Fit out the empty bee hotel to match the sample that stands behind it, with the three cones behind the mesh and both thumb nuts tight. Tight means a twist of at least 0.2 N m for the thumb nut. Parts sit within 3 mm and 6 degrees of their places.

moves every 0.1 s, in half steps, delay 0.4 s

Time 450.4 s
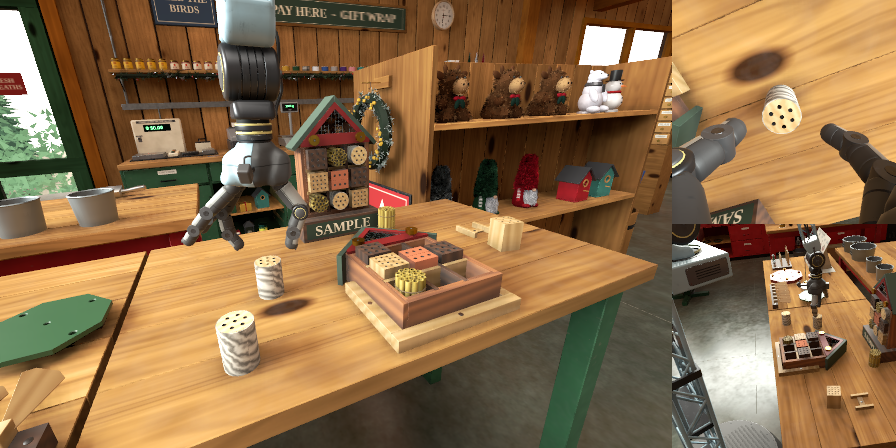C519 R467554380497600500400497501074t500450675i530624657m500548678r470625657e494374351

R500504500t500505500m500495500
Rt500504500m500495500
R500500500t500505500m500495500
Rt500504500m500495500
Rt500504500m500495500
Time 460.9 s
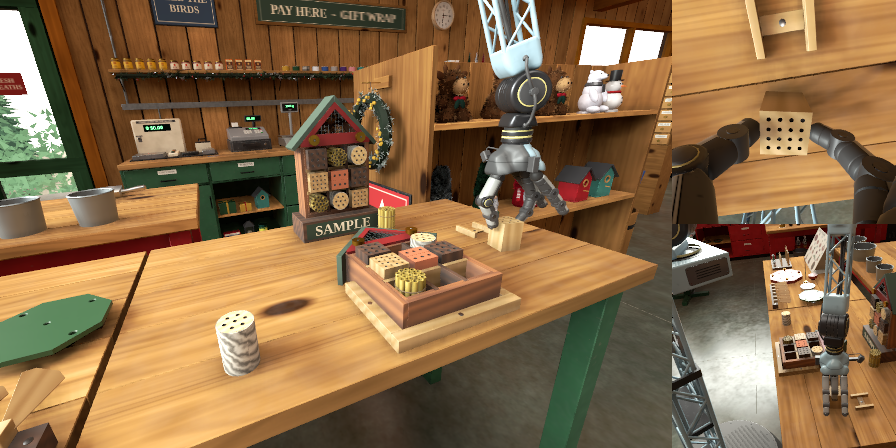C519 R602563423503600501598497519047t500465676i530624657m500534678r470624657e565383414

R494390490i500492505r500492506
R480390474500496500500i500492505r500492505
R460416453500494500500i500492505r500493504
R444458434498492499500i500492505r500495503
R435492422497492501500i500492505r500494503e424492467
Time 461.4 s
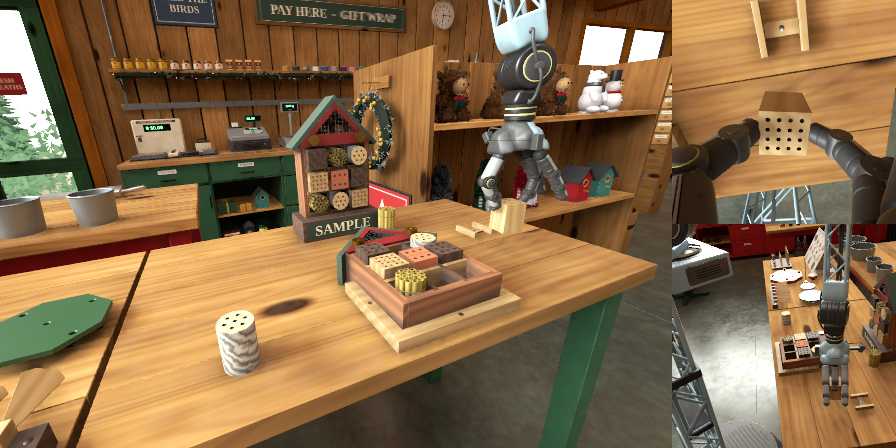C519 R602548423503600501598497518044t500465675i530612667m500532677r470613667e567371411

R432506418497492501500e405510464
R434506419498492499500e394516458
R433504416498490499500i500499500r500495502e386518449
R429504416500490500500e385520439
R426504412500490500500r500495502e387520428
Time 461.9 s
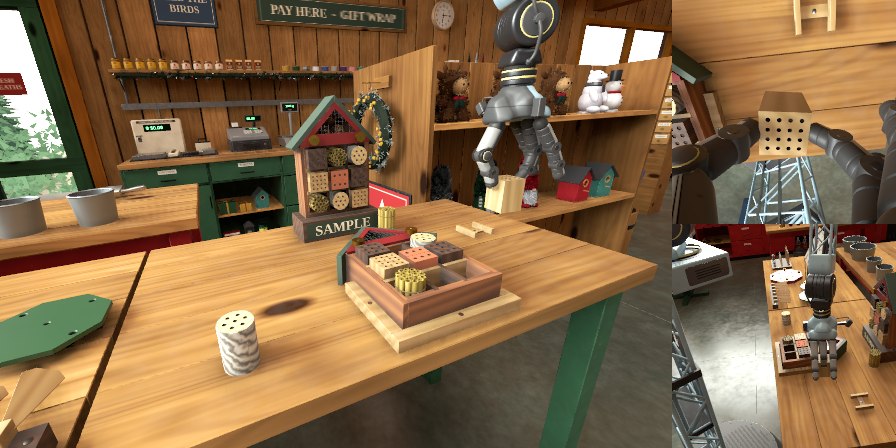C519 R590535409502600501597497524044t500465675i530600674m500532677r470602673e558354400

R422504407500490500500i500498501e389518420
R420504404500490500500e394516412
R422504407498490499500
R431508417498490499500
R455516443
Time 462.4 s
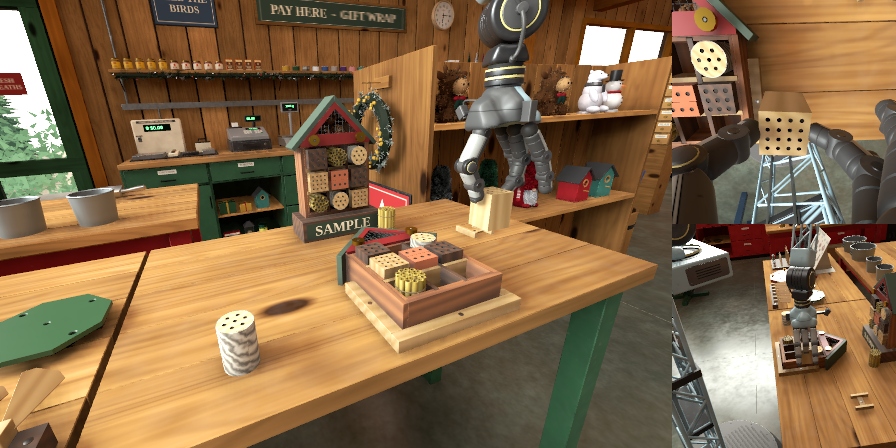C519 R573536388503600501595497532044t500465675i530598675m500532677r470596676e530359386

R476526470
R491522492
hold
R500500500
hold
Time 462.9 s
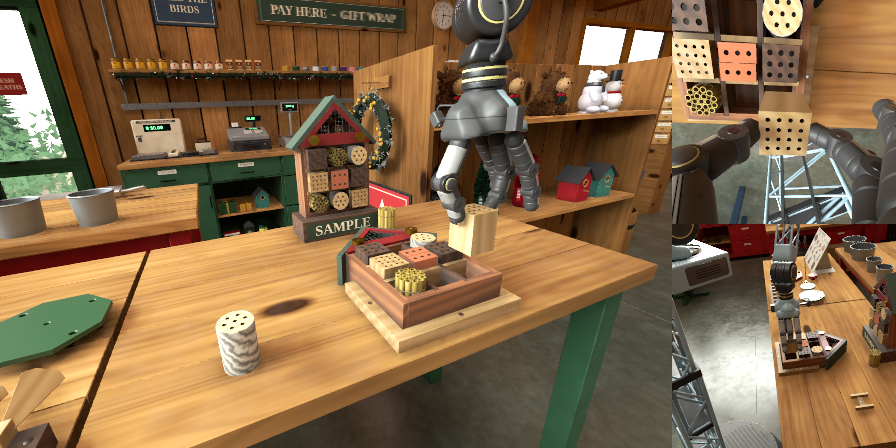C519 R557538368504600501592496538044t500465675i530596676m500532677r470595676e507363365

hold
R502516501500498500500
R503532502
R502538501e484548504
R502532501502500501500e489540507
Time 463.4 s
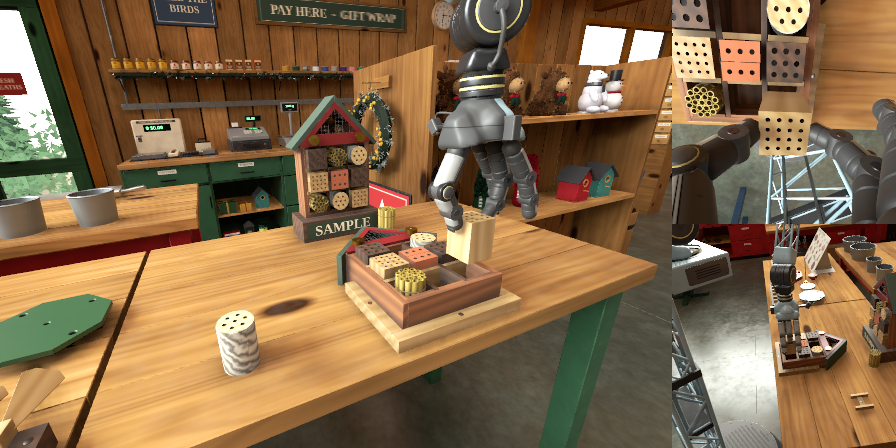C519 R556540368503600501592496538044t500465675i530596676m500532677r470595676e505366364

R500532500e488538505
R501538498e486546504
R500546500e486558501
R500550500
R502542501
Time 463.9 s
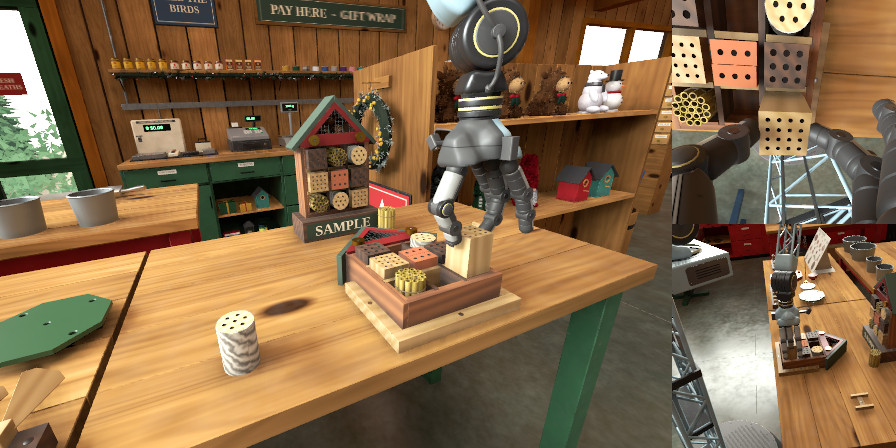C519 R557548368503600501592497539044t500465675i530596676m500532677r470595676e502374365

R502530501
R500516500
hold
hold
R500500500
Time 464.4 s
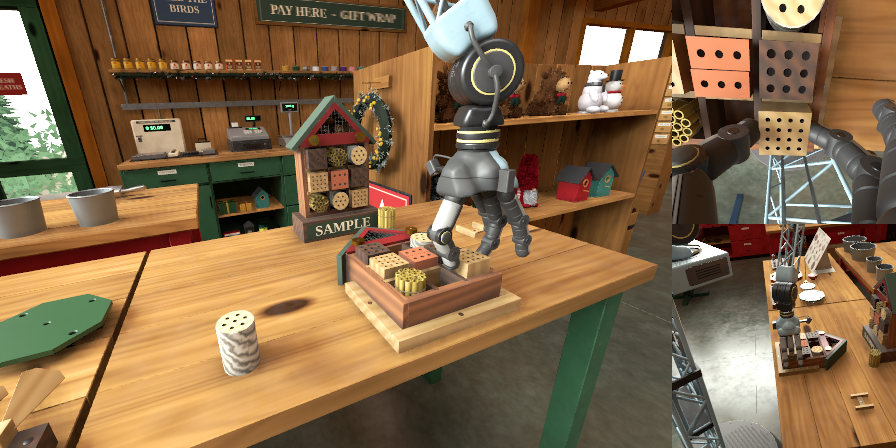C519 R557559368503600501592497539044t500465675i530596676m500532677r470595676e499387366

hold
Rt500512497m500482495
R500498500t500501500m500499500
Rt500499500m500501500
hold
Rt500499500
Rt500499500m500500499
R500488500t500495500i500502499m500504500r500502499
R500466500t500490500i500515492m500509500r500515492
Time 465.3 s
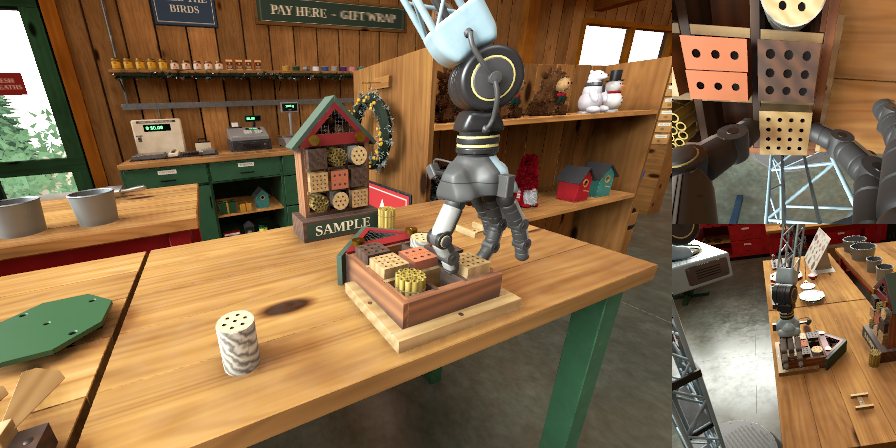C519 R557560368503600502592497539048t500464676i530596676m500535678r470595676e498389366

R485446494500492500500t500488500i500517490m500511500r500517491
R461434484498476499500t500489500i500516490m500511500r500516490
R427446473498456499500i500513491r500515489e478424424
R400474464499438502500i500512491r500513490
R386498458499428502500i500508493
R380504455497426501500i500505496r500505496
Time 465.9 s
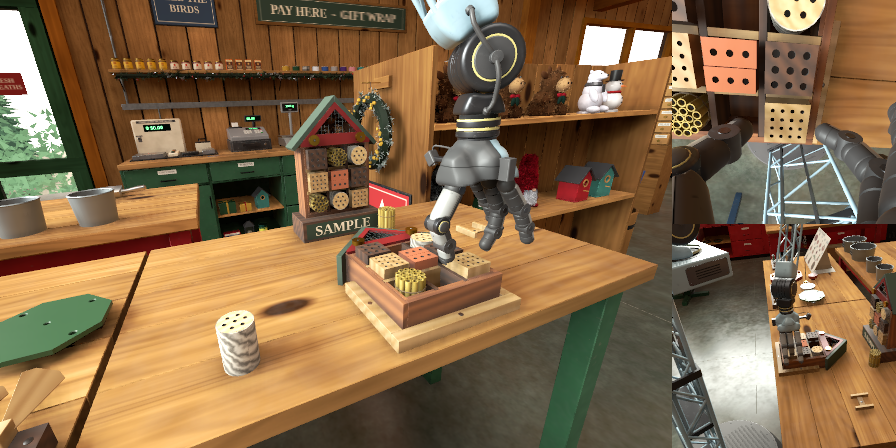C519 R555552368503600502591497542067t500454676i530610669m500544678r470609669e499383364

R380502455498428499500t500499500i500503497e467482395
R382502456499428502500e476486407
R381504457501426503500e481486414
R382504456501426503500e487486427
R382502456500428500500e492486439
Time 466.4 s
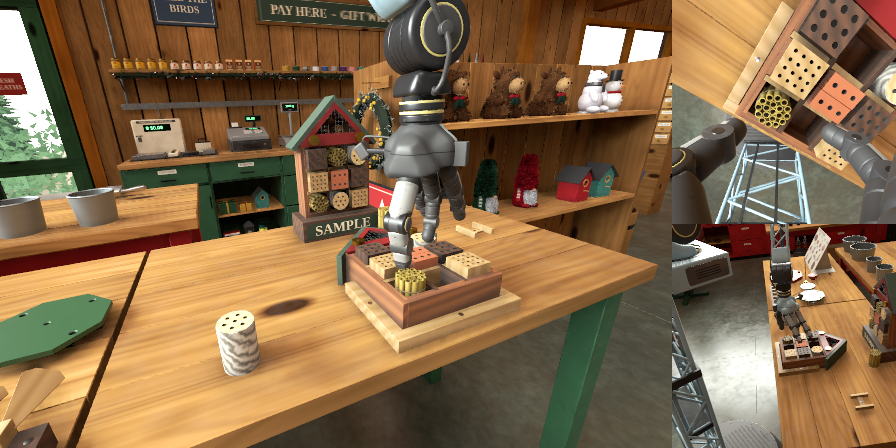C519 R532548359502600501559498581077t500449676i530621660m500549678r470623658e489372339

R384502457500428500500e496486456
R391502461502432501500e499488474
R404502466501442503500e502490492
R415500471499450502500e504492505
R421502472499452502500e496504484
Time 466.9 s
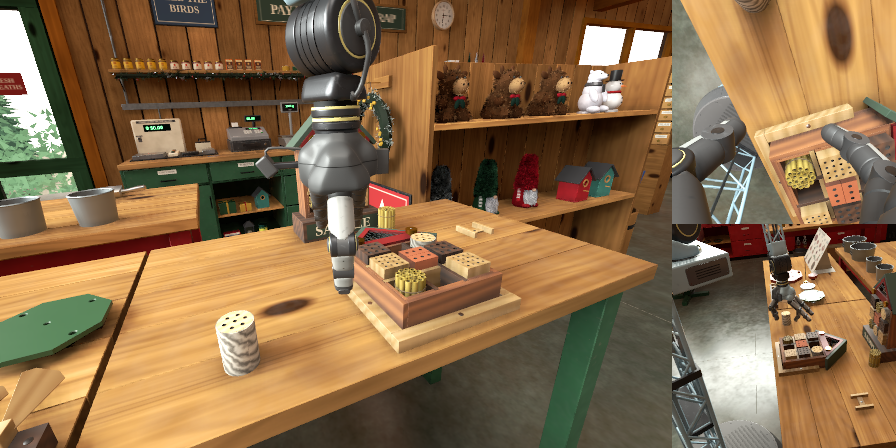C519 R499548347500600502492498600078t500449676i530625657m500549678r470624657e485368319

R423502473502454501500e486512438
R426502472502456501500e482522417
R438506475502464501500e487522436
R460512485500474500500e491522469
R481510496500486500500e494514490
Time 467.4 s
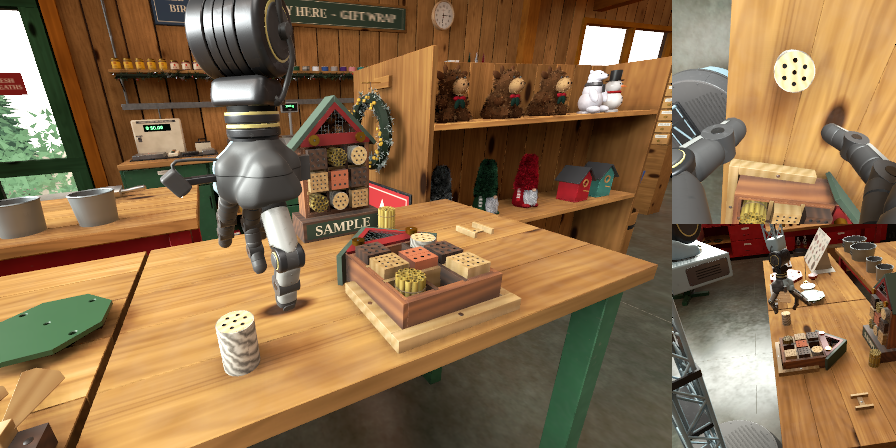C519 R476549339499600501446498584078t500449676i530625657m500549678r470624657e485366316

R491504499e498504499
Re501498505
Re501498505
Re501498503
Re500498500
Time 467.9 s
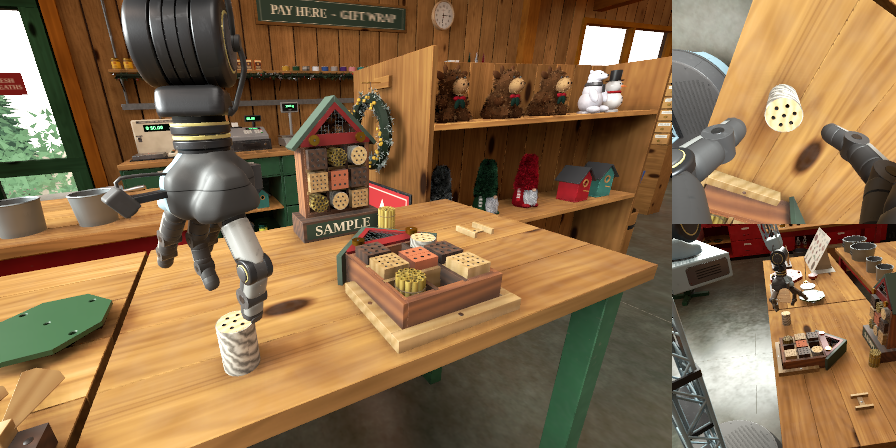C519 R465551335499600502427498568078t500449676i530625657m500549678r470624657e482371302

Re500498500
R502508501t500503500m500497500
R503528502t500505500m500495500
R503544502499500502500t500505500
R502550501t500505500m500495500
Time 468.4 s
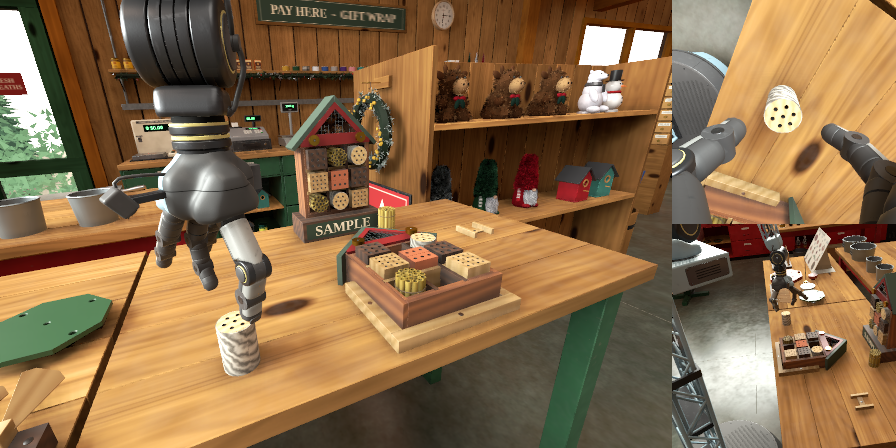C519 R465551335498600502427497569078t500449676i530625657m500549678r470624657e482371302

R499540502t500505500m500495500
R500526500t500505500m500495500
R498510499502500501500t500505500m500495500
Rt500505500m500495500
Rt500505500m500495500
